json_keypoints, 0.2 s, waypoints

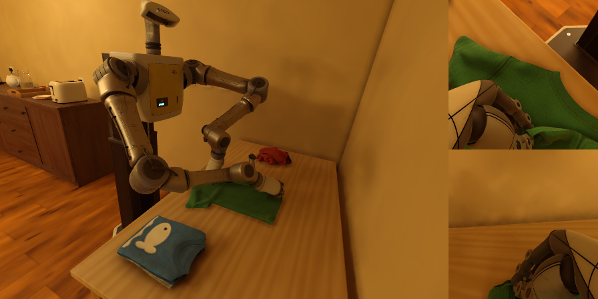R 674 58 800, 0 72 -69, 100 0 0, 0, tips 19 50 131, 26 60 135, 6 58 135, -11 54 131. L 396 23 792, 0 67 -74, 13 74 66, 0, tips 18 -47 132, 26 -62 136, 7 -60 135, -11 -55 131. Base. Camera 777 -768 1313, -37 84 -39, 90 43 8
{"right": {"points": [673.8, -28.7, 883.4, 664.3, 57.9, 800.3, 684.3, 57.9, 800.3], "thumb": [18.7, 50.2, 131.4], "index": [26.3, 60.4, 135.3], "middle": [5.9, 58.4, 134.7], "ring": [-11.2, 54.4, 131.4]}, "left": {"points": [396.0, -56.9, 881.6, 397.3, 30.7, 799.0, 394.8, 15.9, 785.7], "thumb": [18.1, -46.7, 132.0], "index": [26.5, -61.5, 135.6], "middle": [6.6, -59.9, 135.0], "ring": [-11.0, -54.7, 131.2]}, "base": [0.0, 0.0, 0.000]}

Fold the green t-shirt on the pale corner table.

{"right": {"points": [674.7, -31.1, 883.4, 665.1, 55.6, 800.3, 685.1, 55.5, 800.3], "thumb": [20.7, 71.0, 121.2], "index": [22.1, 43.0, 127.6], "middle": [5.5, 51.0, 131.4], "ring": [-11.3, 54.3, 131.4]}, "left": {"points": [395.9, -59.9, 882.1, 397.3, 27.5, 799.2, 394.8, 12.7, 786.0], "thumb": [20.2, -70.0, 120.7], "index": [22.2, -43.6, 127.6], "middle": [5.8, -51.8, 130.8], "ring": [-11.0, -55.1, 131.2]}}
